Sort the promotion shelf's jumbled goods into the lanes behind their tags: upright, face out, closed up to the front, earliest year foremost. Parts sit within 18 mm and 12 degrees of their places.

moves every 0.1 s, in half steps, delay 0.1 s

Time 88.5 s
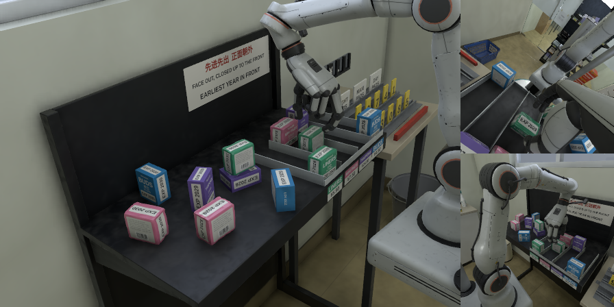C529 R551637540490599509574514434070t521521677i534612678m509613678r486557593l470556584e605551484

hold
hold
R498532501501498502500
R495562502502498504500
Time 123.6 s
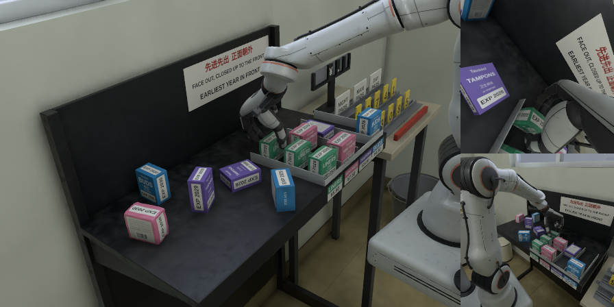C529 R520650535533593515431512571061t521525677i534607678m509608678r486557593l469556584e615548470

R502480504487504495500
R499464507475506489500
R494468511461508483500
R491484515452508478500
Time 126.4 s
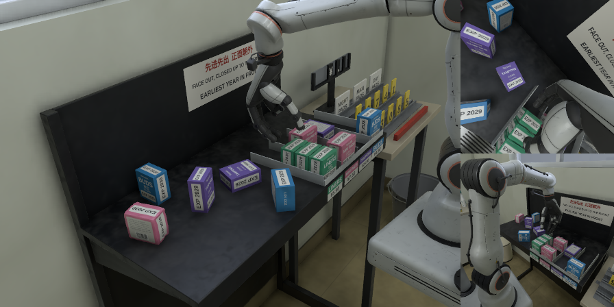C529 R524631517552584484432552552076t521518677i534615678m509615678r486557593l469556584e610549473

R401480413509440511500
R401488413508438512500
R404488414507438515500
R404488414506436517500
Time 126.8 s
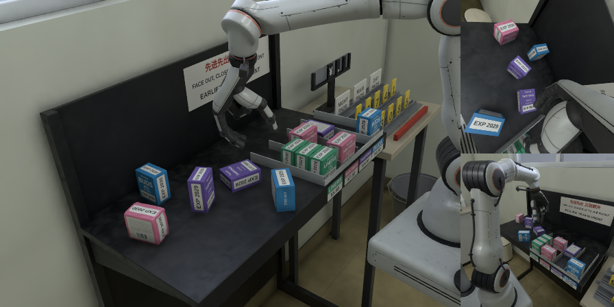C529 R503627500547587514412544519076t521518677i534615678m509615678r486557593l469556584e603550470

R406488415504438518500
R408486419502438519500
R406486420499436518500
R407488422498436519500
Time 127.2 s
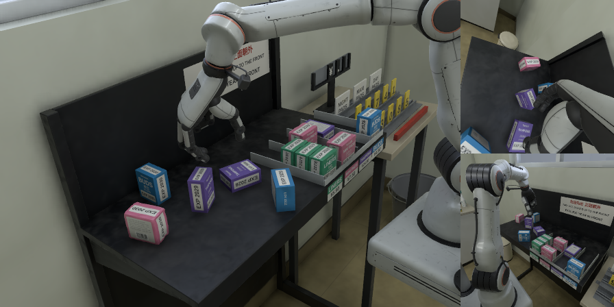C529 R481624483525590535409534478076t521518677i534616678m509615678r486557593l469556584e596552468

R407490422496436520500
R408488423493436519500
R407490426492438517500
R410506429492440517500
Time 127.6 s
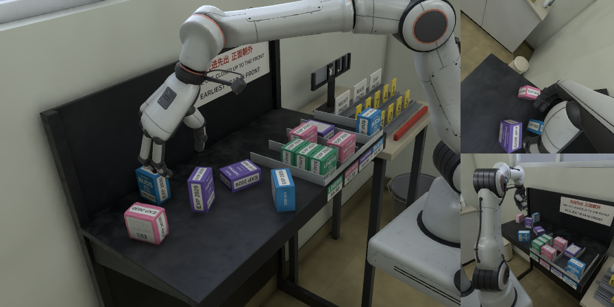C529 R459622467497592538426524437076t521518677i534616678m509615678r486557593l469556584e584558467

R417528434491442515500
R441558457492458510500
R466576478493478508500
R488556492496490506500
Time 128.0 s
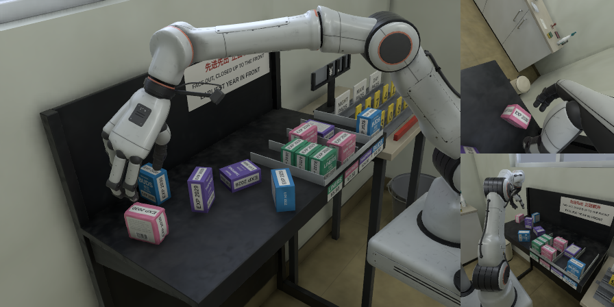C529 R443630454478593529452516414076t521518677i534616678m509616678r486557593l469556584e572565467

hold
hold
hold
R506538499
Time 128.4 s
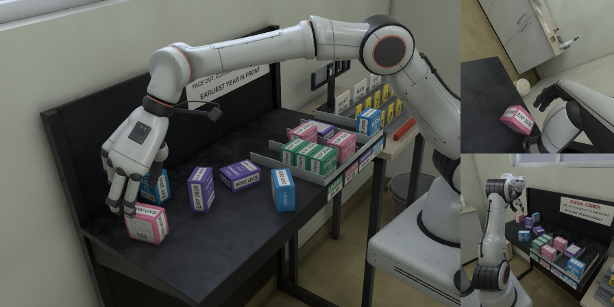C529 R442635453475593528454514412076t521518677i534616678m509616678r486557593l469556584e572565467

R508572498
R507574497
R504548498
R504524500
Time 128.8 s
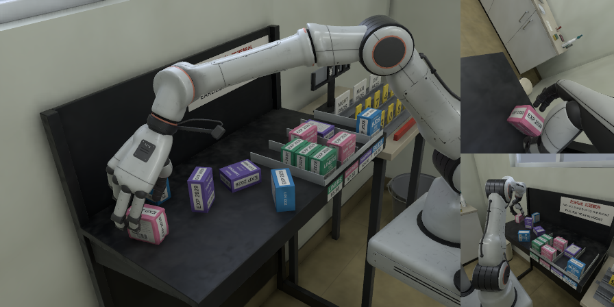C529 R443648453476593528454514413076t521518677i534616678m509616678r486557593l469556584e571565467

hold
hold
hold
Rt500505500i500497500m500497500
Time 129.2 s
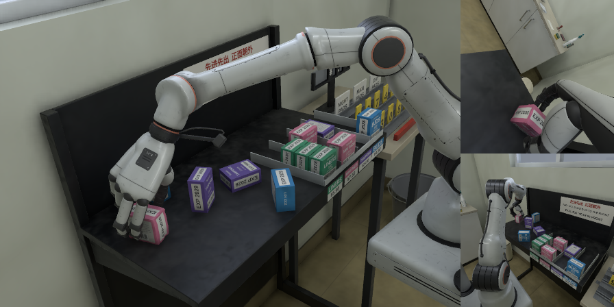C529 R443650453475593528454514412076t521518677i534615678m509615678r486557593l469556584e571565467

Rt500511500i500492500m500491500
Rt500513500i500488500m500487500
Rt500511500i500488500m500488500
Rt500501500i500499500m500499500
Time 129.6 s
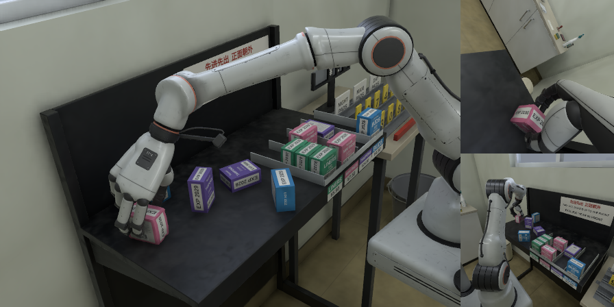C529 R443650453475593527454514412051t521531677i534603678m509603678r486557593l469556584e571565467

Rt501505499i500497499m500497499r500501498l501500498
Rt500503500i500496500r500500501l501500500
Rt500502500i500497500r499500500
Rt500505499i500496500m500496499r500500498l500500498
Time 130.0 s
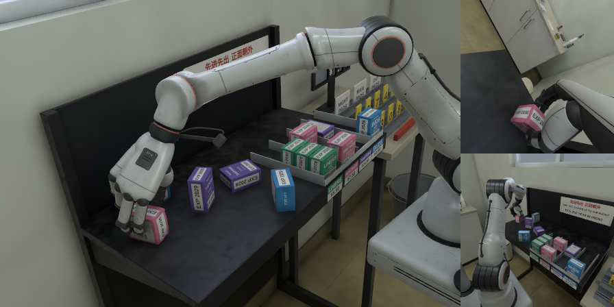C529 R443650453475593527454514412047t521533677i534601678m509601678r486557593l470556584e571565467

Rt501510498i499494499m500494499r500500496l500500496
R502492499m500494499r500500496
R502458499t500507499r500500496l501501496
R504420500t500504500r500500496
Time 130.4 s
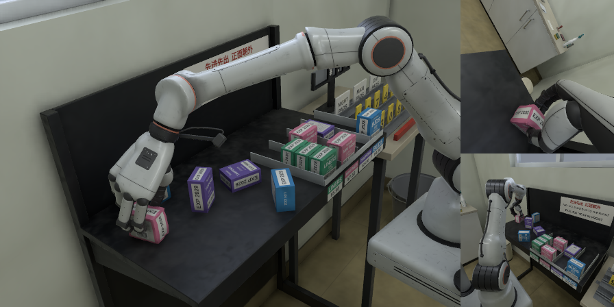C529 R443647453476593528454514412038t522538676i533597678m509597677r486557588l470556580e572565467

R510388507500502500500t500502500i500498500m500498500r500501496l501501497
R516380517500508500500t500501500r500501497l500501497
R534394541500522500500r499502498l500500499
R556420565500534500500t500501500r499501501l500500501
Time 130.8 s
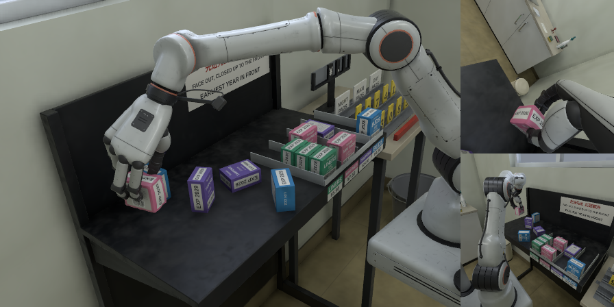C529 R446624457477593529447513416039t522536676i533597678m509597678r486558584l470558576e578561468

R571456584499544498500i500499500r500500503l500499503
R578484594499548498500t500501500r500500504l501499503
R581498600502550499500r500500503l501499503
R581500600502550499500r500500503l501499503
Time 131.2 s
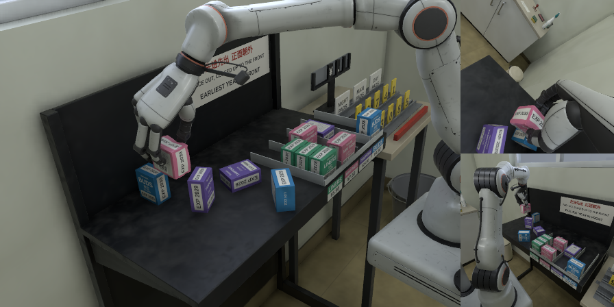C529 R462618477488593534422513439041t522535677i533597678m509597678r486558588l470556580e595552470

R581498600502552499500
R581500600501550497500m500499500r500500502
R581498601503550497500t500501500l500500501
R581498601503552497500r500500501
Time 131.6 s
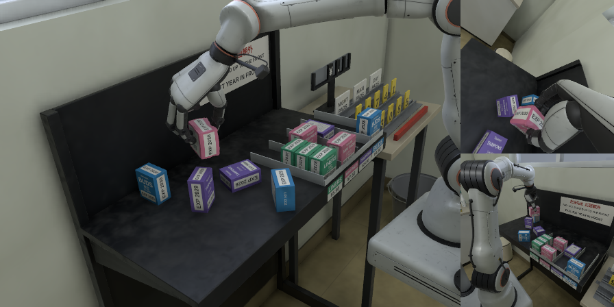C529 R480618499502593536405513472041t522535677i533597678m509597678r486558591l470556582e610549470

R581498601504552498500
R579500600504550498500r500500501
R580500604503550497500l501500501
R580500604501550497500
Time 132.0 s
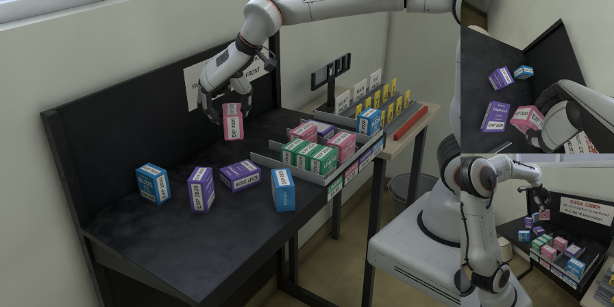C529 R497618521516593532401513510042t522534677i533597678m509597678r486558592l470556583e618548469

R582500603502550499500
R583500605504552498500
R582500603503552497500
R580508604503550497500
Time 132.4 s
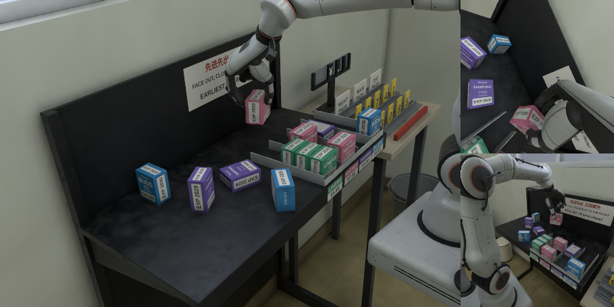C529 R515618542527594523412513546042t522534677i533597678m509597678r486558592l470556583e621547469

R573538592503544497500
R561570576503536497500
R538592549503522497500
R517588523504510498500
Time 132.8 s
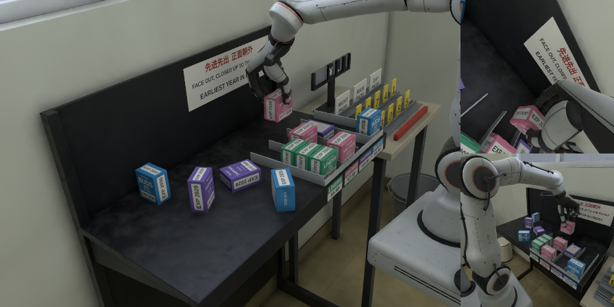C529 R528630558533593515427514567042t522534677i533597678m509597678r486558592l470556583e618548472

R507558506
R504520500502500499500
hold
hold
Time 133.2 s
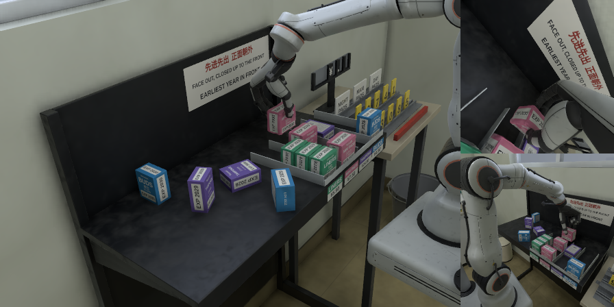C529 R528638559534593516429514569042t522534677i533597678m509597678r486558592l470556583e617548473

hold
hold
R502500499
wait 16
R496530500497498497500
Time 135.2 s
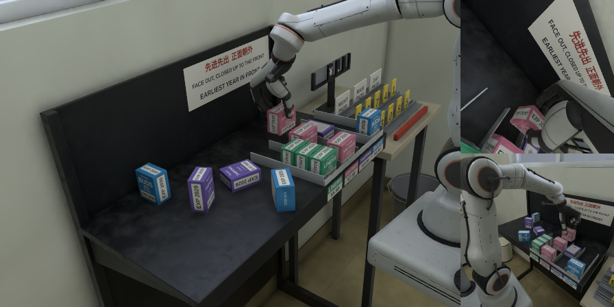C529 R528638559534593516429514568042t522534677i533597678m509597678r486558592l470556583e616548473

R491558500494494496500
R496562500
R500538500
R502516499
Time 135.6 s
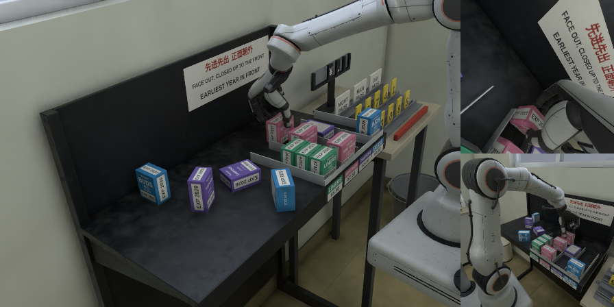C529 R527649559535592514427518566042t522534677i533597678m509597678r486558592l470556583e612549476

hold
hold
hold
hold
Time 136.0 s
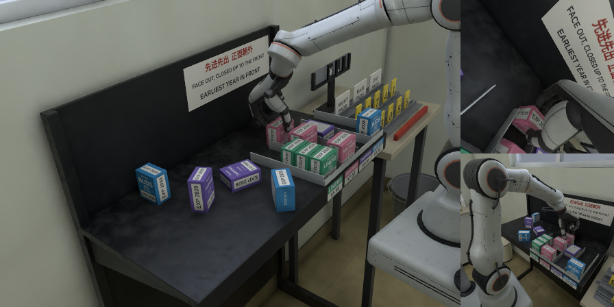C529 R527650559535593514427517566042t522534677i533597678m509597678r486558592l470556583e612549476

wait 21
Ri501500500m500499500
Rt500497500i500505500m500505500r500499501
Rt500491500i500511500m500511500r500499502l500500501
Rt500489500i500511500m500512500
hold
Ri500503500
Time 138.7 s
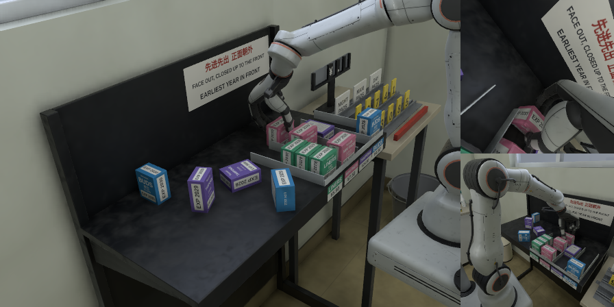C529 R527650559535593514427517566063t521524677i534609678m509609678r486557594l470556584e612549476

hold
hold
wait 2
R504482500497500499500
R506444499495502498500
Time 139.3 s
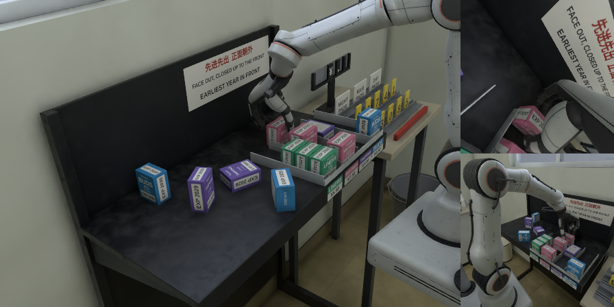C529 R527650559535593514427518566067t521522677i534610678m509610678r486557594l470556584e612549476

R506416504484506499500
R503416512467510495500
R498446519450512492500
R494500520440512490500
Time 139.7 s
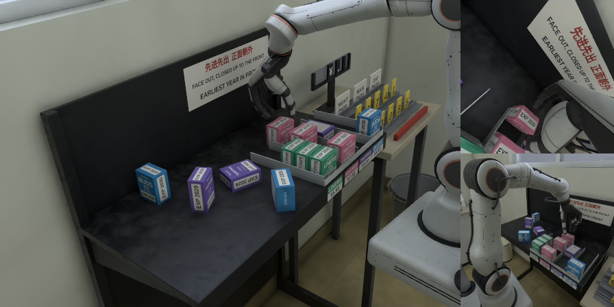C529 R528634559538593497431530566067t522522677i534610678m509610678r486557594l470556584e607550482

R493548519443508491500
R497574512462504493500
R504570500483502497500
R519538485496502500500
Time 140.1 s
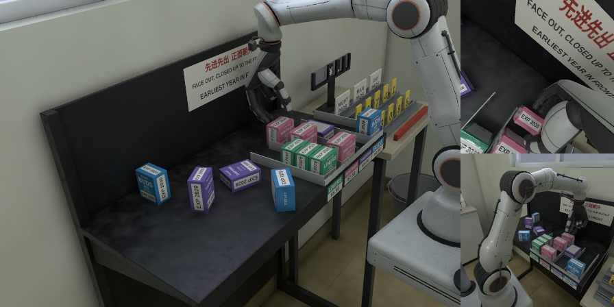C529 R526644561542584465436555554067t522522677i534610678m509610678r486557594l470556584e596558497

R530508475
R535496471
R535498471500500500500
R533500472
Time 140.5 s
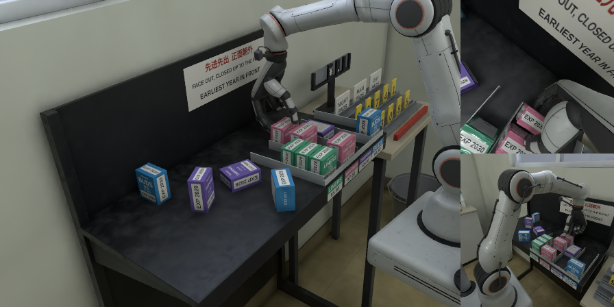C529 R532647556542583464437555554067t522522677i534610678m509610678r486557594l470556584e602554491

R535500471
R535498471
R535496471
R535498471
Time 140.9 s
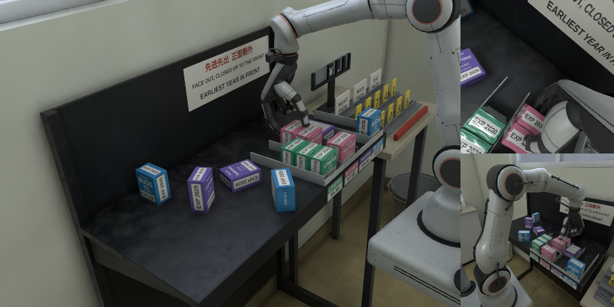C529 R539647550542583464437555554067t522522677i534610678m509610678r486557594l470556584e608551485

R535498471
R533498472
R529498476
R516498486
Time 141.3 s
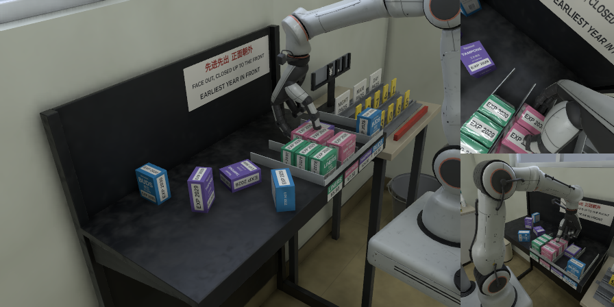C529 R546647544541583464437555554067t522522677i534610678m509610678r486557594l470556584e613549479

hold
hold
hold
hold
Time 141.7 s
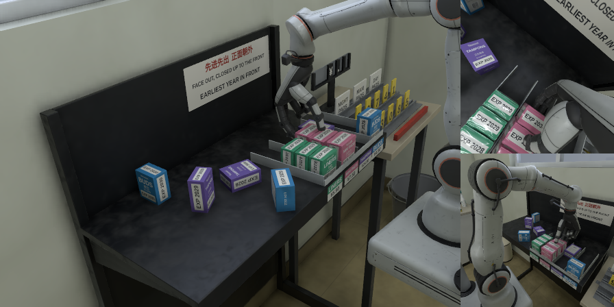C529 R547647543542583464437555554067t522522677i534610678m509610678r486557594l470556584e614549479

hold
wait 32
R495488504m500501500
R491476513499500503500t500494500i500506500m500506500
R500452520500500513500t500489500i500511500m500512500
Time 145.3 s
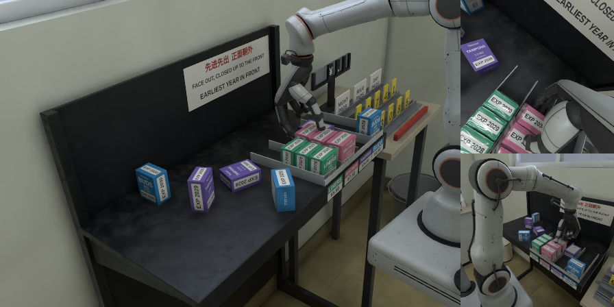C529 R547645543542583464437555554068t522522677i534611678m509611678r486557594l470556584e613549480

R519438527499502527500t500485500i500516500m500515500
R536456536497506546500t500483500i500516500m500516500
R545494545495508557500t500486499i500513499m500513499
R550518552495514562500
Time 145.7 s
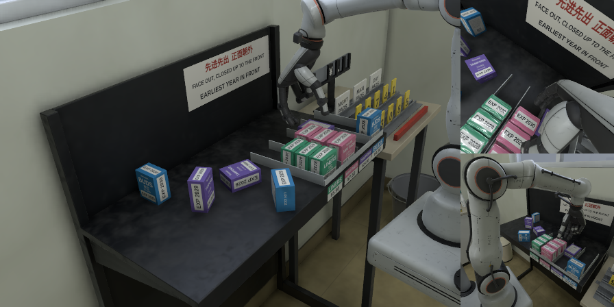C529 R549637550519590461426539554106t521503677i534630678m509630678r486557594l470556584e621548475

R551526554495518562500i500503500
R548534548495520557500t500499500
R544542544496520550500
R529532529497516532500
